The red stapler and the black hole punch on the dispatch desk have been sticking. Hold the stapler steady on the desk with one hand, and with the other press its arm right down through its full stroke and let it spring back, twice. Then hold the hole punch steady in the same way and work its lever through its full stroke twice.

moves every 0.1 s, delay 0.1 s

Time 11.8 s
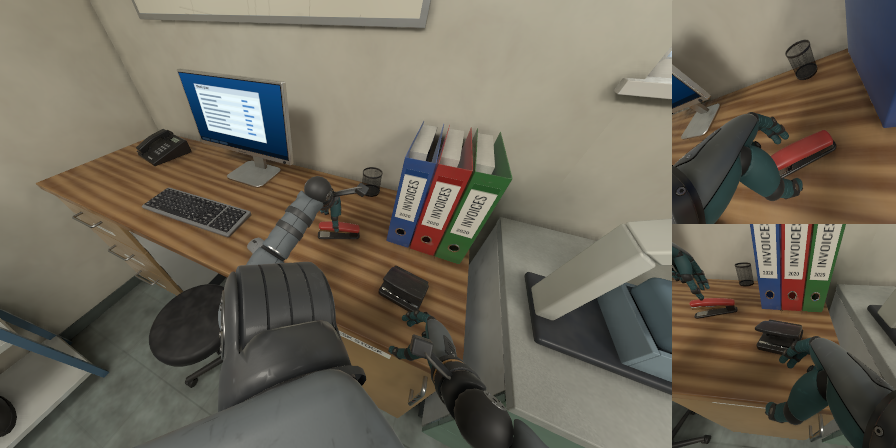C544 R538633299454582534560500580062t515509624i524585626m506586625r490540566l479539560e579577206 L501626385514599500499500400062t515492624i524415626m507414625r490460566l479461560e458602308

Lt500499500m500501500
L501504502t500495500i500504500m500505500
L503510507500499500500
L505517510t500495500i500504500m500505500
L506522511t500496500i500505500m500505500
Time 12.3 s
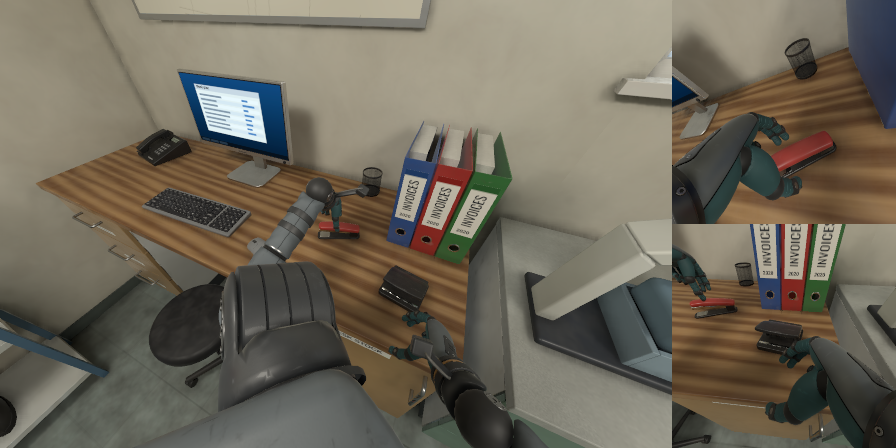C544 R538632299454582534560500580062t515509624i524585626m506586625r490540566l479539560e579577206 L502629387514599500500500400055t515488624i524418626m507418625r490460566l479461560e460602309

L504521508t500496500i500505500m500505500
L502517504t500496500i500505500m500505500
L500511500t500496500i500506500m500505500
Lt500496500i500506500m500505500
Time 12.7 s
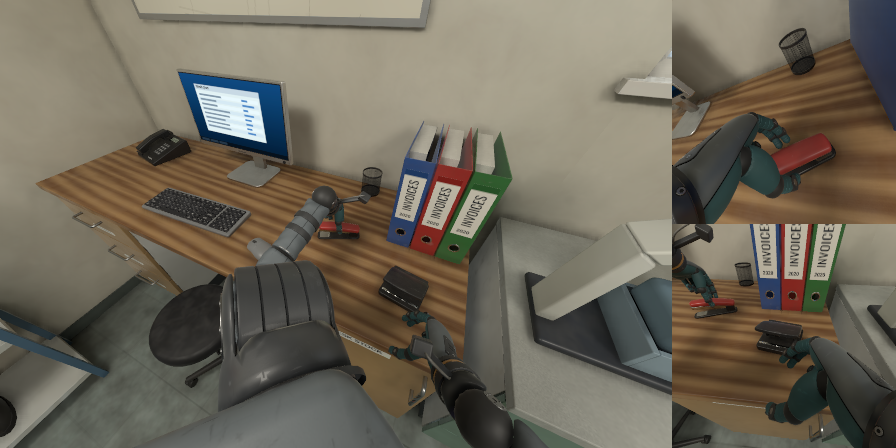C544 R537632299454582534560500580062t515509624i524585626m506586625r490540566l479539560e579577206 L504639391514599500500500400044t516483624i524424626m506425625r490460566l479461560e463603309

Lt499496500i500506500m500505500
Lt499496500i500506500m500505500
Lt500496500i500501500m500505500
Lt500496500m500500499
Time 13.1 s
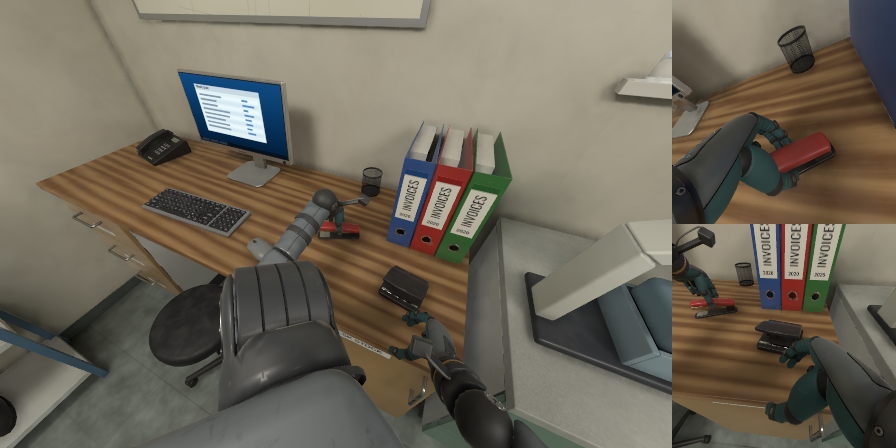C544 R538633299454582534560500580062t515509624i524585626m506586625r490540566l479539560e579577206 L504639391514599500500500400034t515479624i524430626m506430626r490460566l479461560e463603309

Li500504499m500502499
Lt501491498i499508498m500506498r500499498l500500498
Lt501485496i499512497m499510497r500500497
Lt501484496r500500497l501500497
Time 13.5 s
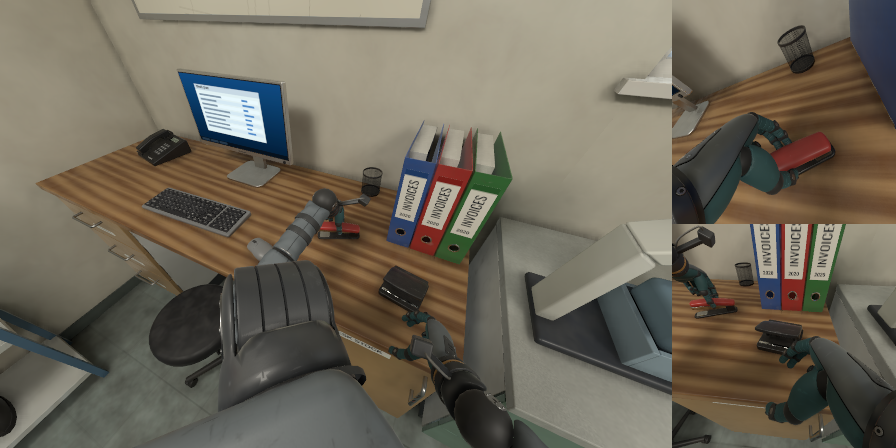C544 R538632299454582534560500580062t515509624i524585626m506586625r490540566l479539560e579577206 L504639391514599500500500400032t515478624i524431625m507431625r490460565l479461559e463603309

Lt501483496r500500497
L498495489500502499500r500500497l501499497
L495489475500505499500r500500497
L493489462500508500500t502483496r500500497l500500498e478502478
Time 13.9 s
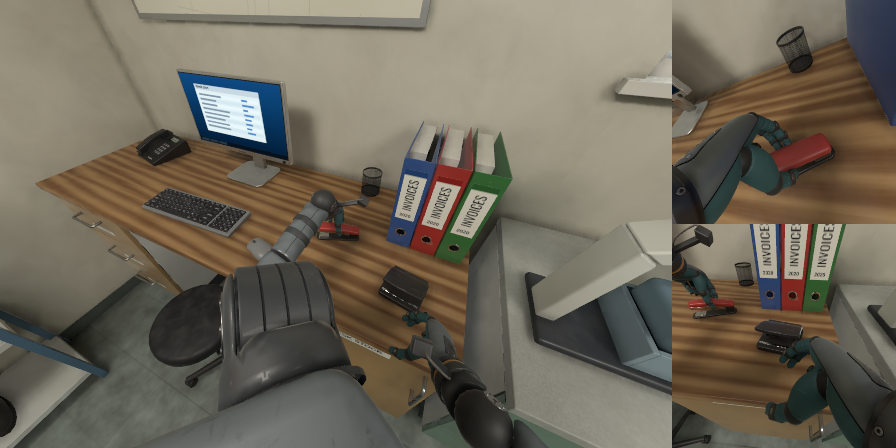C544 R537633298454582534560500580062t515509624i524585626m506586625r490540566l479539560e579577206 L504638387514599499498500400031t514477624i524432625m506432625r490460561l479461556e462604308

L493493453500510500500r500500497l500500498e475502471
L495497448500512500500
L497499448500513500500r500499498l500499498
L501499448500513500500
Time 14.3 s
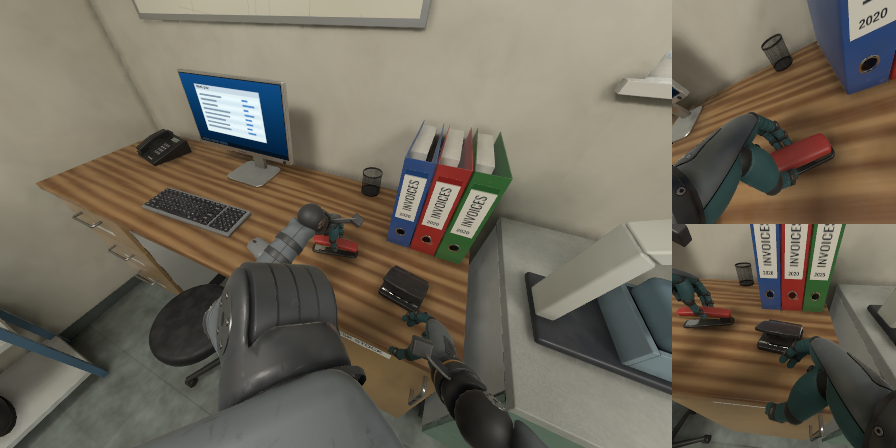C544 R538632299454582534560500580062t515509624i524585626m506586625r490540566l479539560e579577206 L502636367514599498482500402031t514477624i524432625m506432625r490460558l479460553e452605295

L504499448500513500500
L507499448499514499500m500508498r499499499l500499499
L510499449499515499500
L515499450499516500500
